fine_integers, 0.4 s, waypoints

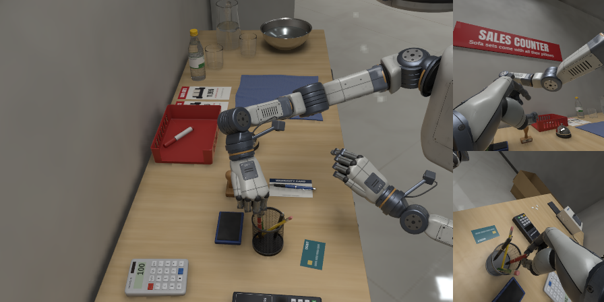R 564 -222 145, -1 1 -100, 39 92 0, 0, tips 15 36 124, 16 56 126, 6 44 65, -10 42 58, -21 40 53. L 327 -180 195, -14 -95 -26, -43 30 -85, 17, tips 15 -24 124, 15 -70 125, 7 -43 74, -10 -40 66, -22 -39 60. Camera 1027 299 888, -46 -63 -63, -78 63 -5
56419,-22215,14464,-6169,-30651,-40,0,1492,3571,12423,1643,5588,12569,645,4393,6502,-974,4236,5759,-2146,4041,5309,32667,-18013,19510,3813,-22029,16233,1739,1529,-2414,12418,1538,-6964,12505,657,-4342,7431,-988,-4024,6598,-2159,-3881,5999

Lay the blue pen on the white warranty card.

56764,-22662,14001,-8759,-29634,-197,47,1597,4133,12278,1718,5035,12399,639,4388,6482,-982,4258,5738,-2077,3969,5326,32649,-18018,19522,3875,-21911,16161,1683,1543,-2327,12420,1503,-6976,12479,650,-4261,7351,-995,-3913,6446,-2121,-3885,5858
